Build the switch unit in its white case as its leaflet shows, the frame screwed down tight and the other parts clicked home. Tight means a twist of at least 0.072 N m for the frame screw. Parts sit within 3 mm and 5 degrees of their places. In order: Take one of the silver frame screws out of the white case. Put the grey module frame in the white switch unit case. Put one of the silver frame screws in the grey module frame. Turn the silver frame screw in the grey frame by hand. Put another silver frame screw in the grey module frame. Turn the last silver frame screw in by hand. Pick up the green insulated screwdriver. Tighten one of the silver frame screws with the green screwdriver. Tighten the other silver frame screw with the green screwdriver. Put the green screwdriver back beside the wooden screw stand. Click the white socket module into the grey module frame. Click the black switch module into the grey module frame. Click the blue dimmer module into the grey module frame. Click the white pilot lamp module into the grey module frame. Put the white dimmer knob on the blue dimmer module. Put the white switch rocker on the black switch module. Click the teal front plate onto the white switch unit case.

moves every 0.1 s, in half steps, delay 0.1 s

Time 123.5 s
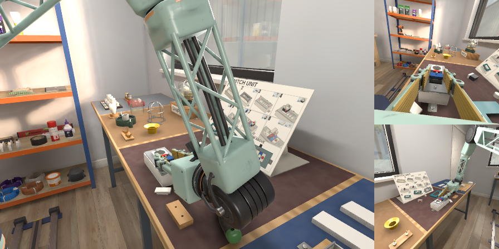C520 R481582400453522586588500548046e471455335

R501520498491500496500
R501522498
R500524500
hold
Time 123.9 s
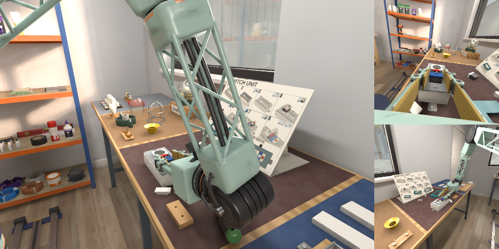C520 R481582400453523585588500548046e471456335

hold
R501518498495500497500
R501512498
R501508498496500498500
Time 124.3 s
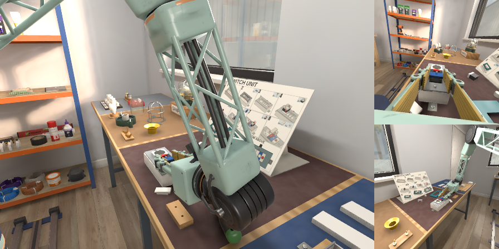C520 R481582400453523586588500548046e472456335

R500504500498500499515
hold
hold
hold
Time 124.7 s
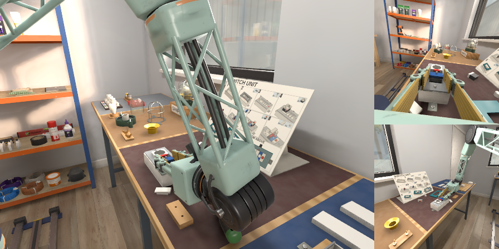C520 R481582400453523586588500548053e472456335

hold
hold
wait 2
R502496501496498498500
R503486504493496497500
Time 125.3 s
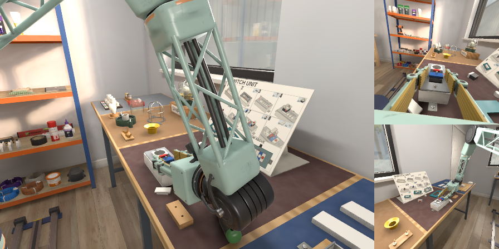C520 R481582400453523585588500548061e471456335

R508474515483488490500
R514466526471480482500
R517464539457472478500
R518468546449468472500
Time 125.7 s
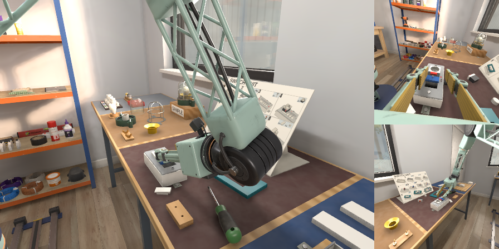C520 R483576404447540575582501557062e467446343

R521478554446468468500
R522482557447472466500
R521488559450476465500
R519490558453478463500
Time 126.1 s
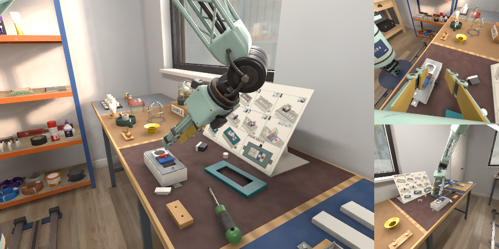C520 R488572415447574541569509572062e453426368

R521496559456478462500
R520500560460480459500
R521506563461480455500
R520508567466480451500
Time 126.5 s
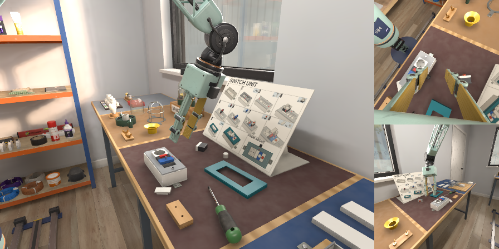C520 R492571428467594508560515579062e438415390

R522514570469480448500
R522520570478478448500
R524528571484478449500
R521534563493480455500
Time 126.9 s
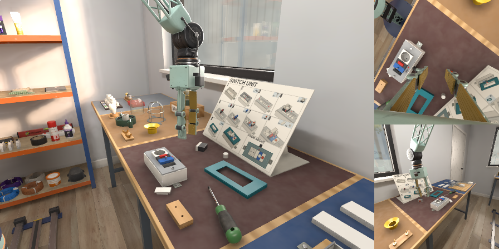C520 R498575443502599486552511585062e424410410

R518538557500482462500
R513532537503486475500
R505520522504492486500
R501510507503496493500
